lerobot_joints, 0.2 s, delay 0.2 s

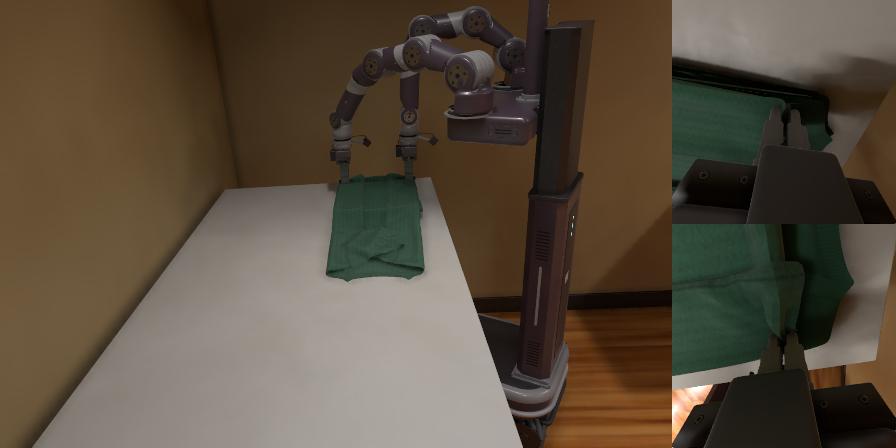R joints -27 48 33 95 -3 2 0, 358 -36 55, 2 1 -100, 50 -87 0, 8. L joints -12 72 17 52 0 39 43, 557 82 57, 1 0 -100, 50 -86 0, 8. Torso joints 829. Base. Camera -438 1544 657, 54 -74 -40, -83 -55 -8
{"right_j1.pos": -27.3, "right_j2.pos": 48.5, "right_j3.pos": 33.0, "right_j4.pos": 95.1, "right_j5.pos": -2.6, "right_j6.pos": 2.4, "right_j7.pos": -0.1, "right_grip.pos": 8, "left_j1.pos": -12.2, "left_j2.pos": 72.3, "left_j3.pos": 16.8, "left_j4.pos": 52.0, "left_j5.pos": -0.4, "left_j6.pos": 38.5, "left_j7.pos": 42.8, "left_grip.pos": 9, "t1.pos": 829.0, "forward.pos": 0.0, "left.pos": 0.0, "turn_left.pos": 0.0}

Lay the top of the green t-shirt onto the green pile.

{"right_j1.pos": -27.2, "right_j2.pos": 48.9, "right_j3.pos": 33.1, "right_j4.pos": 94.7, "right_j5.pos": 0.6, "right_j6.pos": 2.9, "right_j7.pos": -3.4, "right_grip.pos": 0, "left_j1.pos": -12.2, "left_j2.pos": 72.4, "left_j3.pos": 16.8, "left_j4.pos": 52.0, "left_j5.pos": -0.4, "left_j6.pos": 39.1, "left_j7.pos": 42.9, "left_grip.pos": 6, "t1.pos": 827.0, "forward.pos": 0.0, "left.pos": 0.1, "turn_left.pos": 0.0}
